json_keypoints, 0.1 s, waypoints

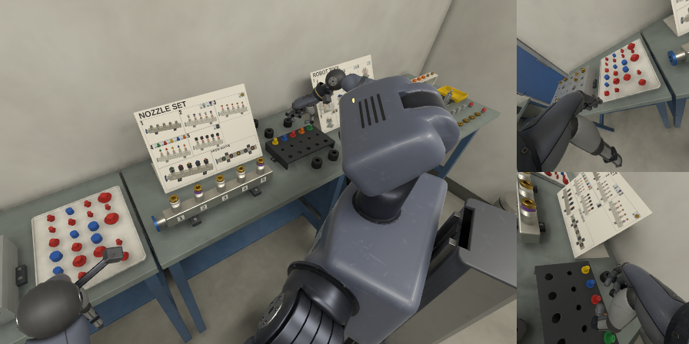R 435 -512 127, 0 0 -100, 94 33 1, 22, tips 17 21 106, 17 73 108, 6 43 74, -10 40 66, -22 39 60. L 470 389 168, 0 0 -100, -100 0 0, 96, tips 15 12 123, 21 -106 124, 4 -106 125, -13 -107 122, -28 -104 102. Base. Camera 56 359 761, 39 -60 -70, -83 -56 1
{"right": {"points": [434.5, -512.7, 246.8, 415.1, -519.2, 126.7, 454.9, -505.2, 126.9], "thumb": [16.7, 20.8, 106.5], "index": [16.6, 72.7, 108.2], "middle": [6.0, 43.4, 74.1], "ring": [-10.0, 40.4, 66.3], "little": [-21.6, 39.2, 59.9]}, "left": {"points": [470.5, 389.2, 287.9, 412.5, 389.1, 168.0, 528.5, 389.1, 167.9], "thumb": [15.0, 12.0, 123.1], "index": [21.1, -105.6, 124.2], "middle": [4.0, -106.2, 125.3], "ring": [-12.6, -106.9, 121.5], "little": [-28.2, -104.4, 102.2]}, "base": [0.0, 0.0, 0.000]}

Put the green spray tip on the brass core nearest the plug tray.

{"right": {"points": [432.3, -566.4, 231.0, 411.7, -573.7, 111.1, 452.2, -559.5, 111.0], "thumb": [16.8, 21.1, 107.5], "index": [16.6, 73.1, 108.2], "middle": [6.2, 43.5, 73.0], "ring": [-10.0, 40.4, 66.0], "little": [-21.4, 39.2, 59.9]}, "left": {"points": [470.7, 389.3, 288.0, 412.7, 389.2, 168.0, 528.7, 389.2, 167.9]}, "base": [0.0, 0.0, -0.001]}
